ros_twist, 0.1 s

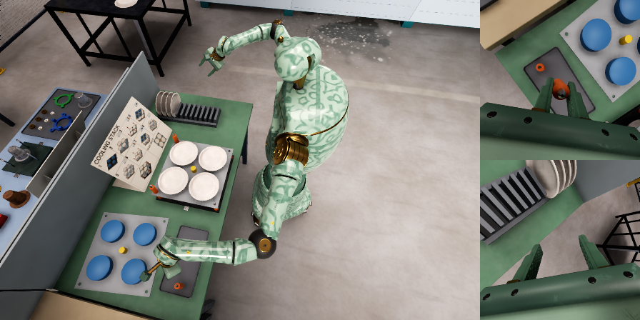R 555 -376 243, 65 0 -76, 70 -39 60, 63. L 460 658 198, 26 23 -94, 67 -75 0, 23. Base. Camera 162 669 1127, 10 -48 -87, -99 -16 -2

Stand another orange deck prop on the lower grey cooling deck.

right_twist: {linear: {x: 0.000, y: 0.000, z: 0.000}, angular: {x: 0.00, y: 0.00, z: 0.00}}
right_gripper: {position: 0.063}
left_twist: {linear: {x: -0.033, y: -0.200, z: 0.093}, angular: {x: 0.00, y: 0.00, z: 0.00}}
left_gripper: {position: 0.000}
cmd_vel: {linear: {x: 0.000, y: 0.000}, angular: {z: 0.00}}
